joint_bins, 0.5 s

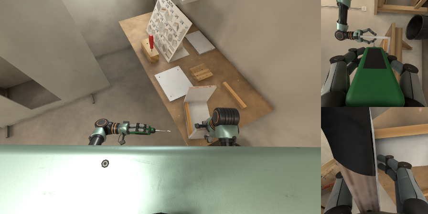R joints -23 -2 127 -2 -103 -3, 286 -232 100, 0 0 -100, 100 3 0, 14, tips 0 -17 145, 12 13 146, -12 14 147. L joints -9 9 71 96 -96 -119, 296 73 101, -7 -100 0, 0 0 -100, 35, tips 0 26 144, 12 -27 146, -12 -26 146. Torso joints 806. Base. Camera 112 1 786, 42 0 -91, 1 -100 0

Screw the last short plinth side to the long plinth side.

128 128 128 128 128 128 93 128 120 128 128 137 128 128 136 128 128 128 128 128 128 128 41 128 128 128 128 128 128 128 128 128 128 128 128 128
